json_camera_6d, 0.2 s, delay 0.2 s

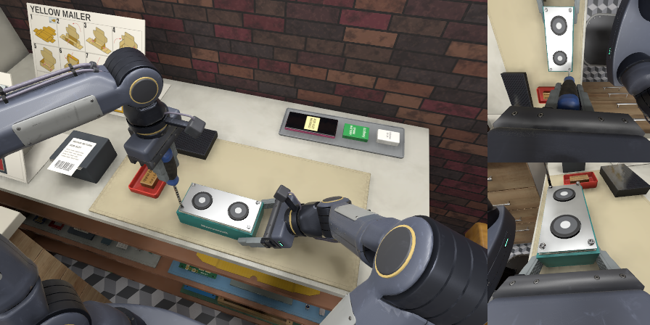R 17 146 794, -74 16 65, 33 -75 57, 90. L -152 12 661, 4 61 79, -40 73 -55, 29. Base. Camera 1542, -4 -61 -79
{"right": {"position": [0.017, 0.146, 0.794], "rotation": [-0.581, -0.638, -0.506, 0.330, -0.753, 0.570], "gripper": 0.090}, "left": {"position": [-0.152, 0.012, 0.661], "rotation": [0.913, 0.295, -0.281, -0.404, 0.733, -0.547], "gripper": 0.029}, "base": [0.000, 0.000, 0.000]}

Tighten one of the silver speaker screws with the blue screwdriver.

{"right": {"position": [0.017, 0.146, 0.794], "rotation": [-0.582, -0.638, -0.505, 0.327, -0.752, 0.573], "gripper": 0.080}, "left": {"position": [-0.149, 0.016, 0.664], "rotation": [0.312, 0.740, -0.596, -0.949, 0.267, -0.165], "gripper": 0.000}, "base": [0.000, 0.000, 0.000]}
